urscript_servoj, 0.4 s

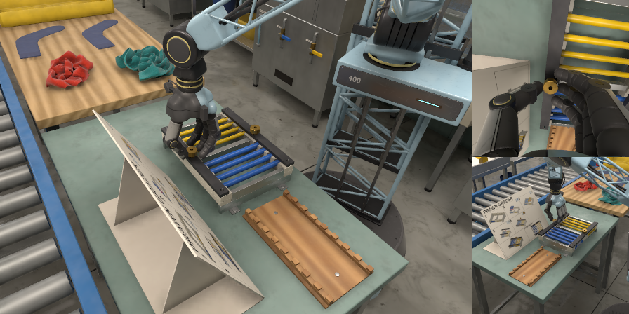R joints -13 55 -59 110 60 54 119, 605 -304 859, 0 0 -100, -96 26 0, 27, tips 0 -26 176, 30 16 176, 0 25 179, -30 13 176. Torso joints 481. Base. Camera 1130 180 1415, -65 -42 -63, -58 81 5
servoj([-0.2338, 0.9555, -1.0301, 1.9157, 1.0524, 0.9374, 2.0741])
rq_move(210)
set_thumb([0.000, -0.026, 0.176])
set_index([0.030, 0.016, 0.176])
set_middle([0.000, 0.025, 0.179])
set_ring([-0.030, 0.013, 0.176])
set_torso([0.481])
set_base([0.000, 0.000, 0.0000])

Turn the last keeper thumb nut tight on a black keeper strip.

servoj([-0.2210, 0.9335, -1.0083, 1.9177, 1.0258, 0.9194, 1.9526])
rq_move(193)
set_thumb([0.000, -0.032, 0.176])
set_index([0.030, 0.024, 0.177])
set_middle([0.000, 0.030, 0.178])
set_ring([-0.030, 0.023, 0.176])
set_base([0.000, 0.000, 0.0001])
